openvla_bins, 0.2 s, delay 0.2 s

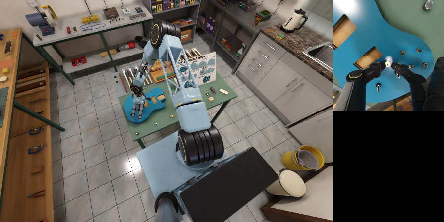R -229 -41 1225, -2 55 84, -26 81 -53, 15, tips 0 -21 176, 30 123 158, 0 18 178, -30 125 157. Camera 1117, 0 -49 -87

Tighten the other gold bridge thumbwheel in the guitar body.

128 127 128 128 122 117 11 128 128 128 128 128 128 128 126 128 128 128 128
